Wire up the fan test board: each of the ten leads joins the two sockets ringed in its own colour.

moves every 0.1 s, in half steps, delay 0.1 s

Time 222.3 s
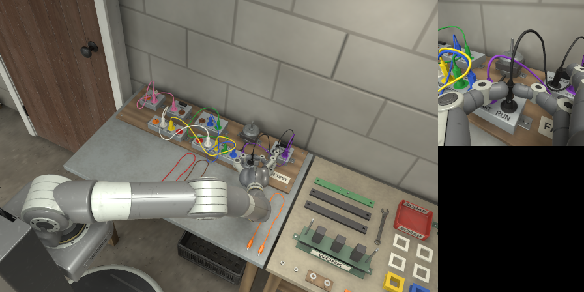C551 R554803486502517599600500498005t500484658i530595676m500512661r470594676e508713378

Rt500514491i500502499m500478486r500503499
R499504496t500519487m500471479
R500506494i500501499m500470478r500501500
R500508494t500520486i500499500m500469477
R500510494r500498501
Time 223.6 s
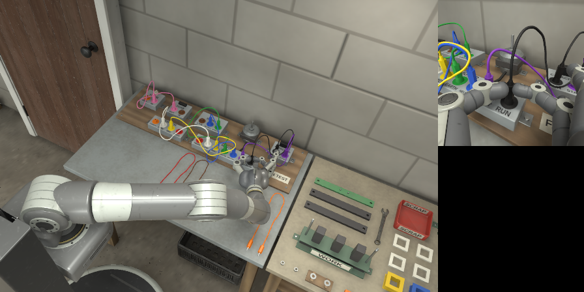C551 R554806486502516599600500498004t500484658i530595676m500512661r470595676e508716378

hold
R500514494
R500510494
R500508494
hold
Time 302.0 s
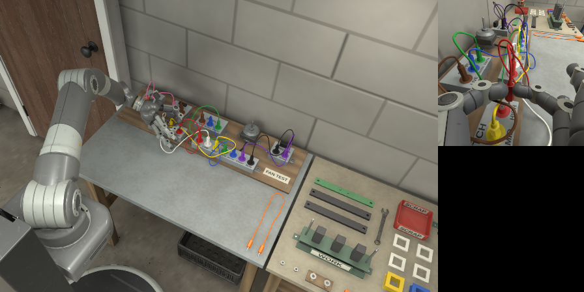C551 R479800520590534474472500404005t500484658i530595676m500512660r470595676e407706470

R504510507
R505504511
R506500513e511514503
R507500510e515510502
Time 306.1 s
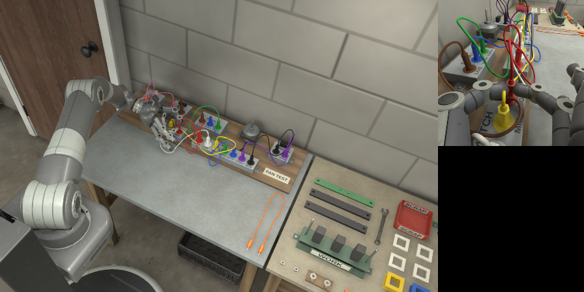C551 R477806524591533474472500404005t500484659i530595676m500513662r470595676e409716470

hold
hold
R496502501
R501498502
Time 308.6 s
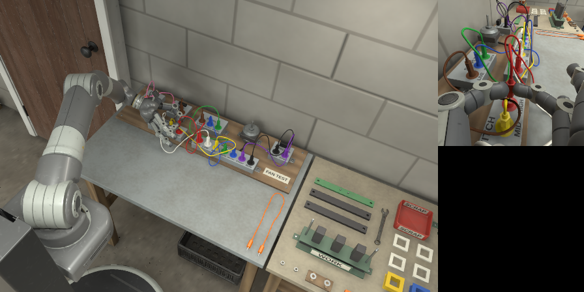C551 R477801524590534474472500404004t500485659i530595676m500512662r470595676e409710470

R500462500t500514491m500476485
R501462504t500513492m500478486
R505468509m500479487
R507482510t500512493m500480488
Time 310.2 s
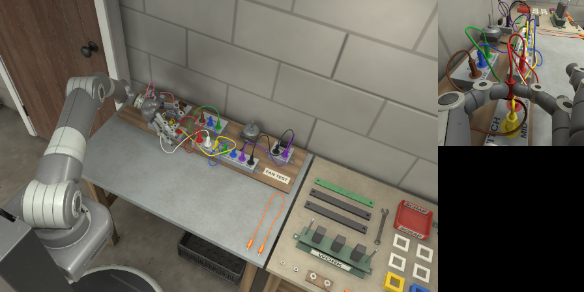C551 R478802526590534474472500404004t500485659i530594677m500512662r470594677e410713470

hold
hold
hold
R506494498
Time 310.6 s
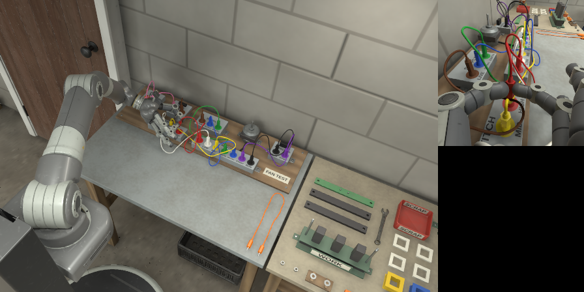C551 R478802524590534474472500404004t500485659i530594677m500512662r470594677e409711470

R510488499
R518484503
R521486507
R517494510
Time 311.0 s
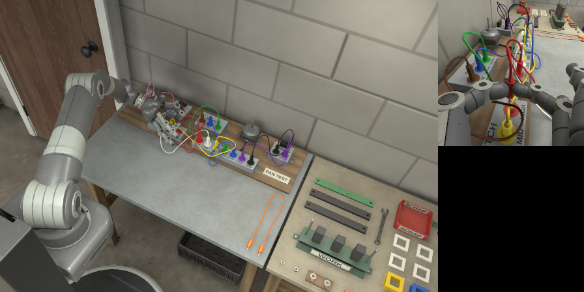C551 R480799525590534474472500404004t500485659i530594677m500512662r470594677e411710470

R511504509
R504514507
R501518504
R498516501
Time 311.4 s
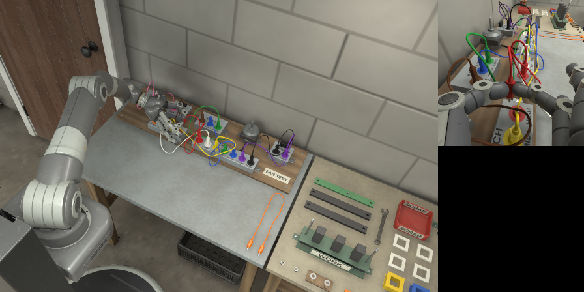C551 R482801526590534473472500404004t500485659i530594677m500512662r470594677e412712470

R496512499
R493508496
R492504492
R492500488
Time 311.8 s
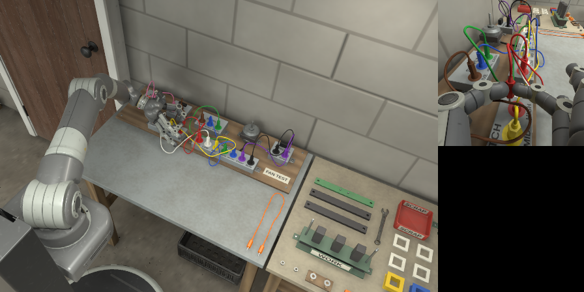C551 R481803526590534474472500404004t500485659i530594677m500512662r470594677e412715470

R492500488
R493500490
R495500491
R498500492
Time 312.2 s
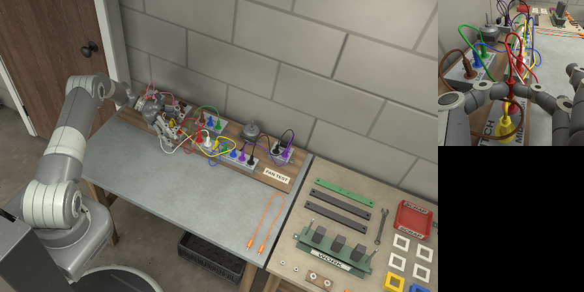C551 R480803524590534474472500404004t500485659i530594677m500512662r470594677e410712470

hold
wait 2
R502498499
R502498501
R501502502
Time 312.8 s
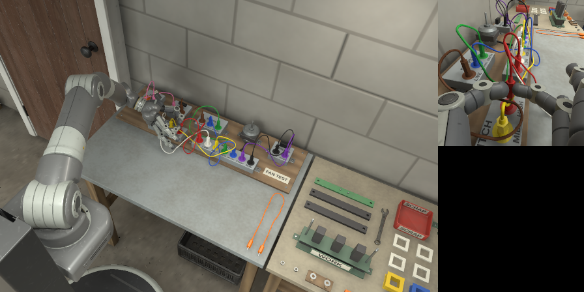C551 R480803523590534474472500404004t500485659i530594677m500512662r470594677e410711470

R500506500
R500506500
R500504500
R498504501
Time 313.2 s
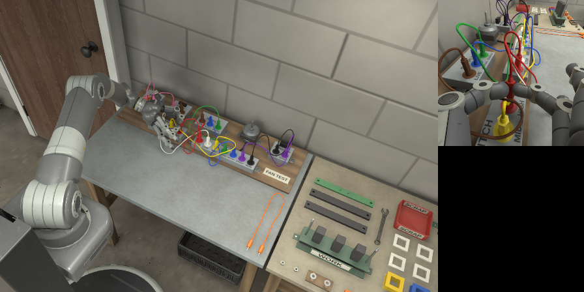C551 R480804523590534474472500404004t500485659i530594677m500512662r470594677e410712470

R494504502
R490504503
R488504501
R486504502
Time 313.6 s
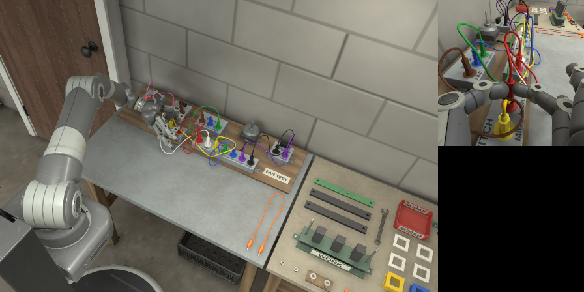C551 R479804524590534473472500404004t500485659i530594677m500512662r470594677e410713470

R484504502
hold
hold
R494502502
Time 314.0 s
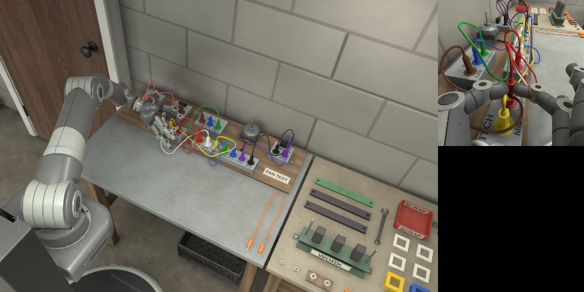C551 R478804524590534473472500404005t500484659i530594677m500512662r470594677e409713470

hold
hold
R494504502
hold
R494506500
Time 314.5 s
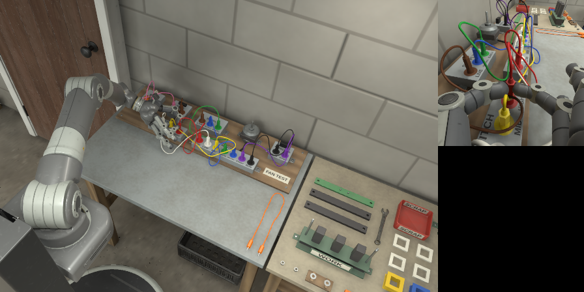C551 R478804524590534473472500404005t500484659i530594677m500512662r470594677e409714470

R494508500
R494512500
R494512502
R494510502
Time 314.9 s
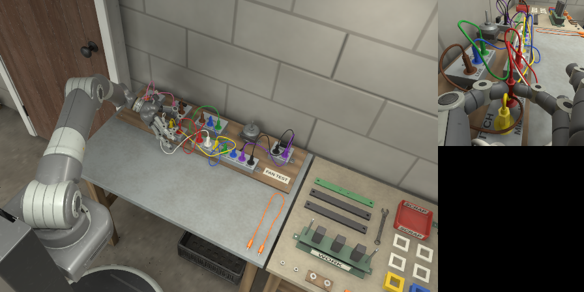C551 R477805524590534474472500404005t500484659i530594677m500512662r470594677e409714470

hold
hold
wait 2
R492506500
R492508500
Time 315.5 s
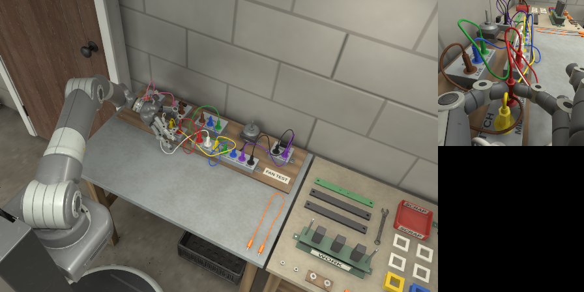C551 R478805524590534474472500404005t500484659i530594677m500512662r470594677e409715470

R492510500
R490510501
hold
hold
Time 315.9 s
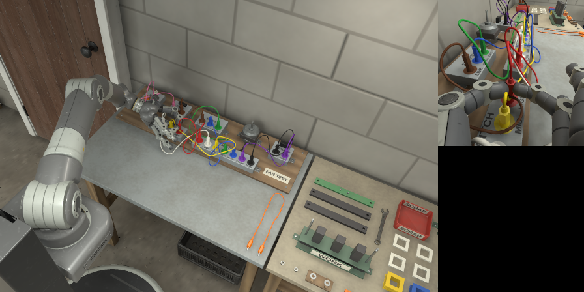C551 R477805524590533473472500404005t500484659i530594677m500512662r470594677e409715470

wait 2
R496504501t500511493
R499500502t500509494i500505498m500485490r500505497
R499498502t500502497i500517491m500495495r500517491
Rt500495499i500522486m500505497r500522487
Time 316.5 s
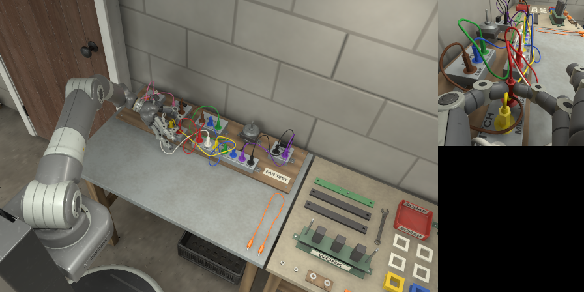C551 R478805524590534473472500404005t500484659i530597676m500513662r470596675e409715470

Rt500494500i500519488m500507498r500518489
R496498501t500493500i500515488m500507499r500515488
R490492503t500496500i500510492r500511491
R481482505m500501500
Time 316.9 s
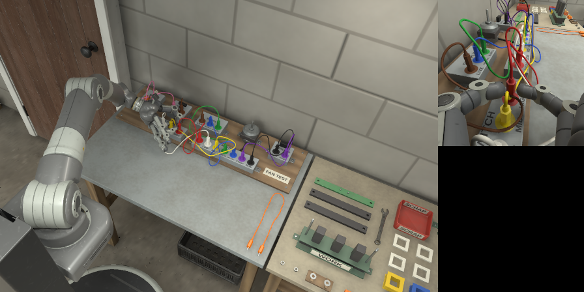C551 R477805524590534474472500404017t500479658i530620661m500519660r470619661e409714470

R463462510e498474499
R452444514501500504500i500505496e500458500
R462442513504504522500e521426492
R476454505509510541500t500501500i500503497
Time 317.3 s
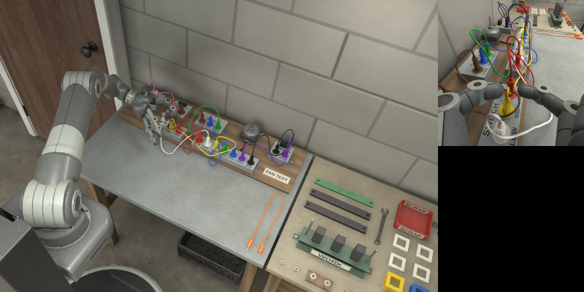C551 R468796527589538474472500404019t500477658i530623658m500520660r470624657e408708470

R492462502513512553500t500501500i500501499e578400476
R500468500514512558500e601408467
R506472498517510560500e605414458
R512472497521508559500e604420450
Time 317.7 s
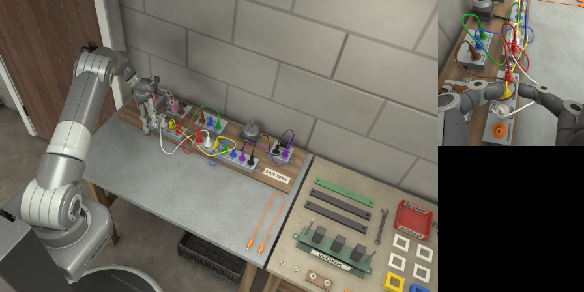C551 R466789528566571473465497406018t500478658i530625657m500520660r470625657e423688465

R517474493523508558500
R522478490525508558500
R530486487526508557500
R534496486528510555500
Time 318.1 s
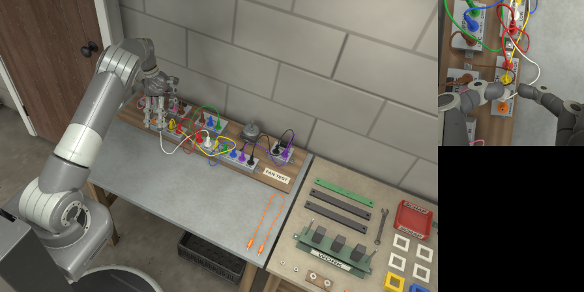C551 R469784526530594486461498408018t500478658i530625657m500520660r470625657e445672452

R528514490523510545500e602502436
R517526495517508532500e585524455
R508522498509504518500e549522476
Re518510491
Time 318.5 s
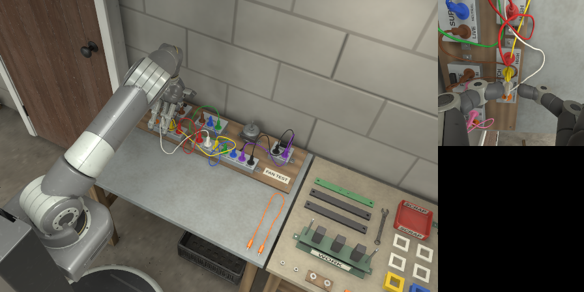C551 R473787525501600500456500410018t500478658i530625657m500520660r470625657e465671439

hold
hold
R501520504e512518505
R500540506e521538509
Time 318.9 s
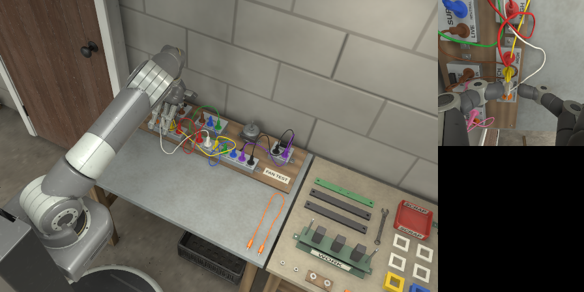C551 R473788525500600500456500410018t500478658i530625657m500520660r470625657e467672438

R500550508e523546508
R502546508e523546506
R501536504e518536503
R500528500e513526501
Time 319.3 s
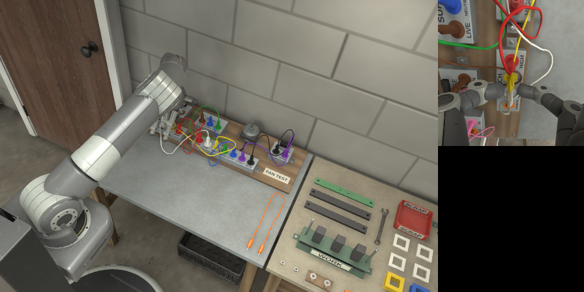C551 R473798527500600500456500410018t500478658i530625657m500520660r470625657e472681439

R500524500e511522501
R500522500e511522501
R500514500e506512500
Re502502499
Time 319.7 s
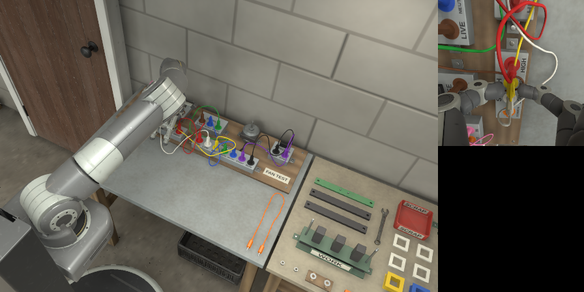C551 R473803527500600500456500410018t500478658i530625657m500520660r470625657e475687440

hold
hold
Rt500504500m500496500
Rt500505500m500495500
Rm500495500
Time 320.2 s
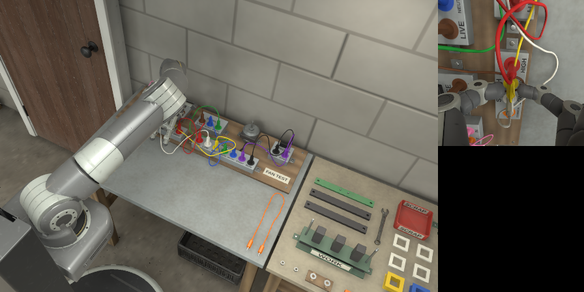C551 R473803527500600500456500410017t500479658i530625657m500519660r470625657e475687440

Rt500504500m500495500
Rt500503500m500495500
Rt500504500m500495500
Rt500504500m500495500
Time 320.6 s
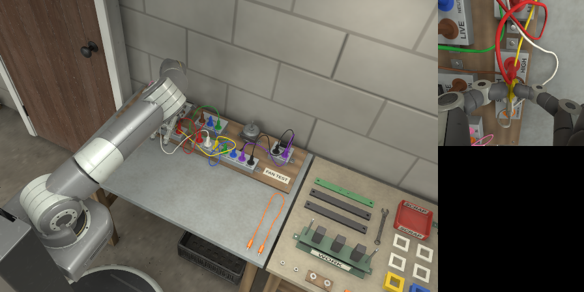C551 R473803527500600500456500410006t500484658i530625657m500513660r470625657e475687440

Rt500504500m500495500
Rt500505500m500495500
Rt500505499m500494499
Rt500502498i500499501m500496498
Rt500504497i500496503m500493496r500496503
Rt500506496i500493506m500490494r500493506
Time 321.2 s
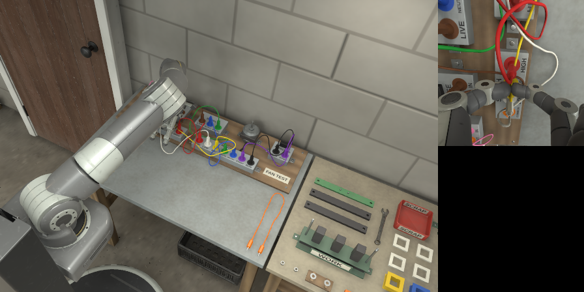C551 R473803527500600500456500410000t500487659i530625657m500509661r470624657e475687440

Ri500493506m500490494r500492506
Ri500492506r500492506
Ri500492506r500492506
Ri500492506r500492505
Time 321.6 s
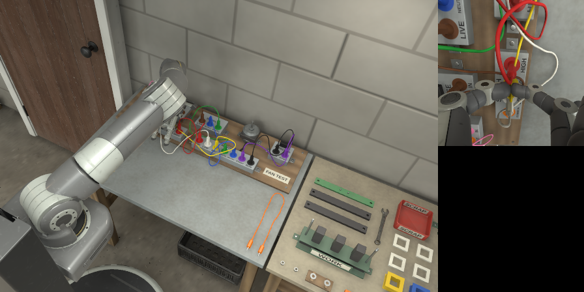C551 R473803527500600500456500410000t500487659i530616664m500508661r470615664e475687440

Ri500492505r500492505
Ri500492505r500492505
R499500498i500492505r500493504
R498500494i500492505r500493504
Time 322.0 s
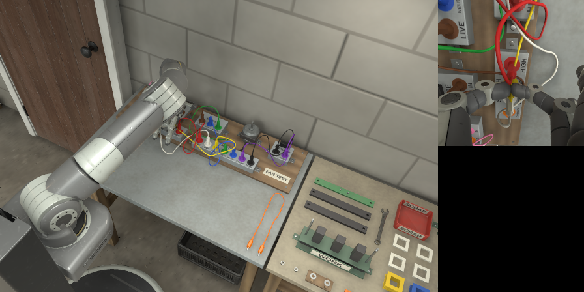C551 R473803527500600500456500410000t500487659i530606671m500508661r470606670e475687440

R495498489r500493504
R494498485i500497502r500494503
R494498485i500499500r500494503
R491498484
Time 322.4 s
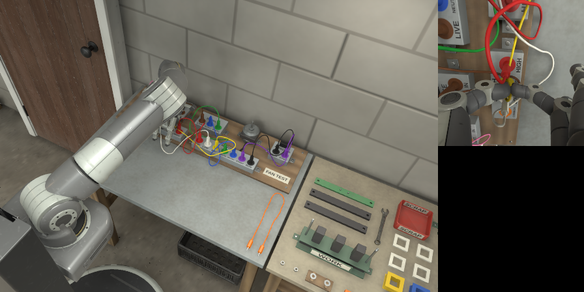C551 R472803524500600500456500410000t500487659i530600675m500508661r470598674e475685438

R491496484
R492494486i500498501
R494492487i500497501
R495494491
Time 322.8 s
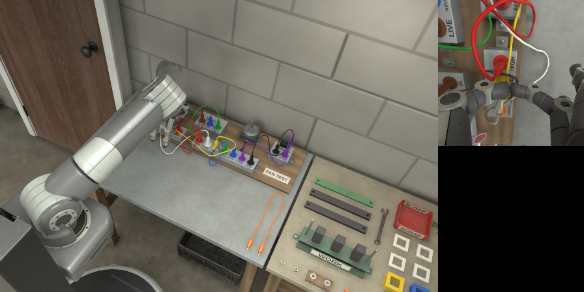C551 R470802522500600500456500410000t500486659i530598675m500508661r470595676e475683437

Ri500497501
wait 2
R501486496
R504478499
R507474504
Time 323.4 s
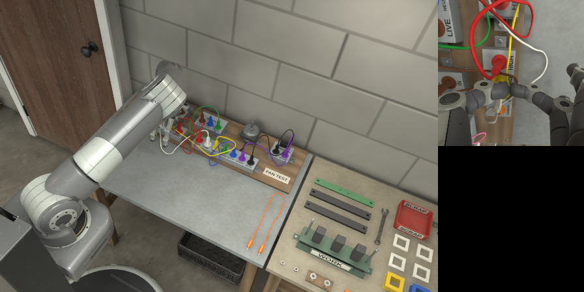C551 R470802522500600500456500410000t500486659i530595676m500507661r470595676e475682437

R508476508
R504486505
R501494502
hold
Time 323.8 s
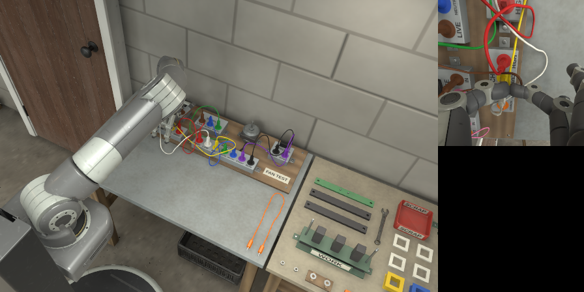C551 R471798523500600500456500410000t500486659i530595676m500507661r470595676e475681436

hold
Rm500492495
Rt500503497i500507496m500497497r500507497
Rt500496498i500517491m500507499r500517491
Rt500491499i500522487m500513500r500525485
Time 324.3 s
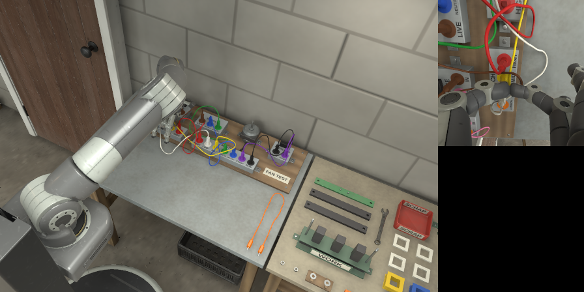C551 R471797523500600500456500410000t500486659i530598674m500507660r470599674e475681436

Rt500490499i500520487m500514500r500519487
R500500500t500492500i500514489m500509501r500513489
Rt500496500i500508493m500504500r500505495
Rt500499500r500505496
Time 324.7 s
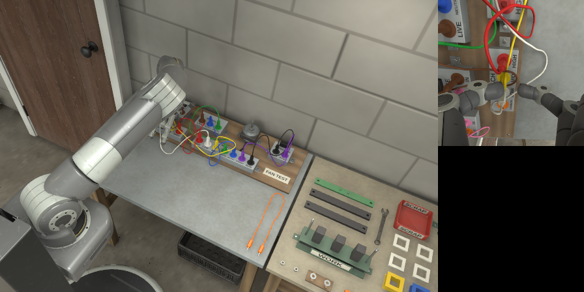C551 R471797523500600500456500410019t500477658i530622660m500520660r470618663e475681436

Ri500505496
Rr500505496
R501500502i500504496r500504496
R504498507i500501499
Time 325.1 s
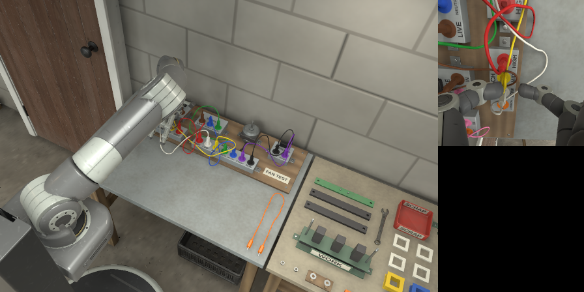C551 R471797523500600500456500410021t500477658i530625657m500521660r470623659e475681436

R510498512
R514500513
R517502510
R518504503
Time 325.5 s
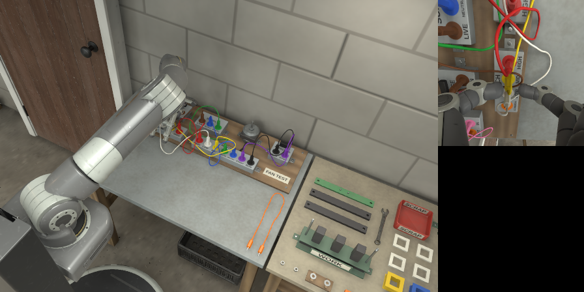C551 R473797525500600500456500410021t500477658i530625657m500521660r470624657e475682437

R517508495
R516510491
R512512492
R507512496
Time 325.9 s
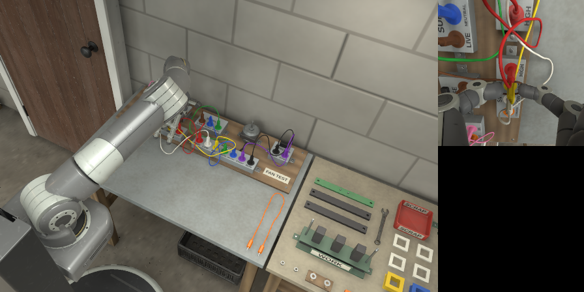C551 R477799524500600500456500410021t500477658i530625657m500521660r470625657e476684437

R502512499
hold
hold
hold
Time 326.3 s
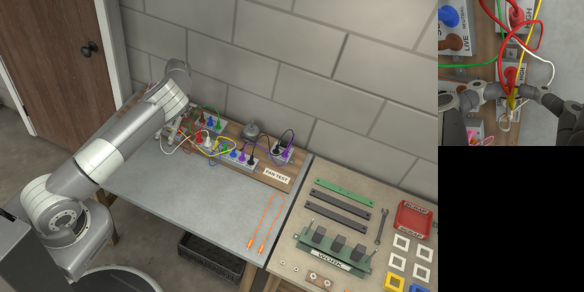C551 R478801524500600500456500410021t500477658i530625657m500521660r470625657e477685437

hold
R500500500t500504500m500496500
Rt500505500m500495500
Rm500495500
R502500499t500504500m500495500
Rt500503500m500495500
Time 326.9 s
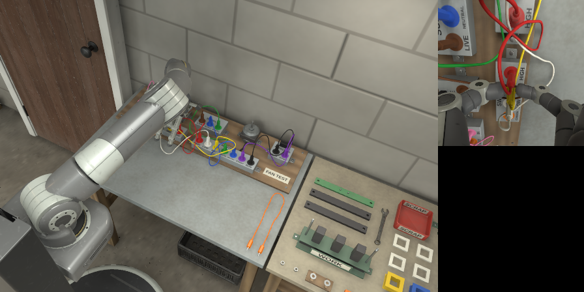C551 R478801524500600500456500410013t500481658i530625657m500517660r470625657e477685437

Rt500503500m500495500
Rt500504500m500495500
Rt500504500m500495500
Rt500504500m500495500
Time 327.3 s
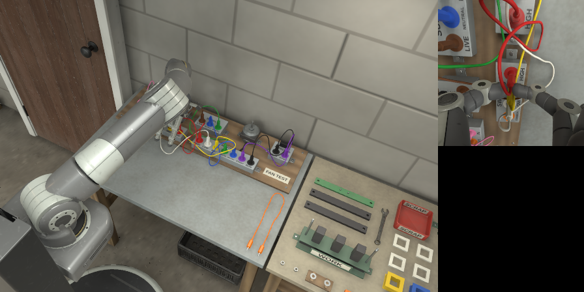C551 R478801524500600500456500410004t500484658i530625657m500511660r470625657e477685437

Rt500505500m500500499
Rm500500499
Rt500501499m500497499
Rt500502497i500497502m500492496r500498502
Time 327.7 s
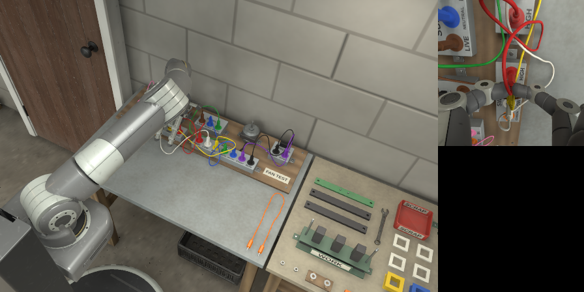C551 R478801524500600500456500410001t500487659i530625657m500512661r470625657e477685437

Ri500496504r500496504
Ri500495504r500495505
Ri500496504m500493497r500495504
Rt500504498i500496503m500492496r500498501
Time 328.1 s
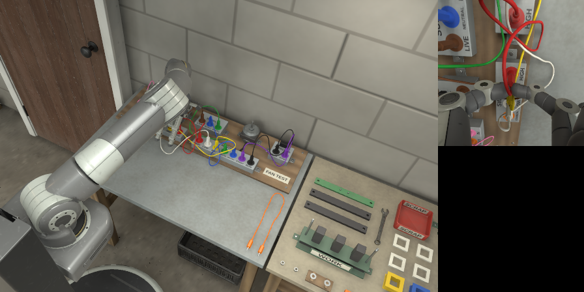C551 R478801524500600500456500410001t500486658i530622660m500510660r470622660e477685437

Ri500496503
Rt500505497i500499500m500491495r500497502
R500504500i500503497m500490495r500496504
R500508500t500506497r500495504
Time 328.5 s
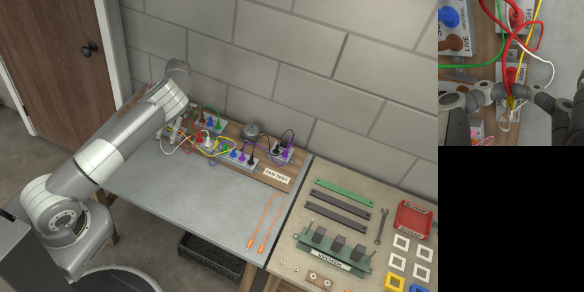C551 R478801524500600500456500410000t500486658i530613667m500510660r470619662e477685437

R500512500i500505496m500489494r500496503
R500516500m500488494r500501499
R499520498t500507496m500487493r500505496
R499520498i500504497m500486493
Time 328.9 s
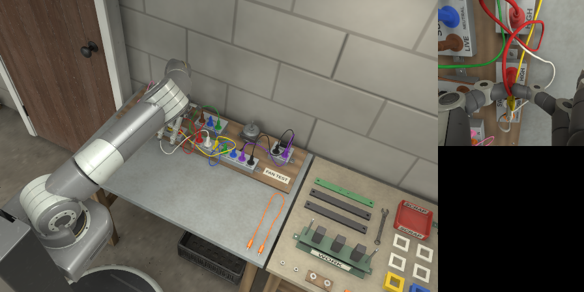C551 R478802524500600501456501410001t500486658i530613666m500510660r470610669e477686437

R499522498
R500524500t500508496i500502498m500484492r500504497
R500526500
R499530498t500509496m500483491r500503498
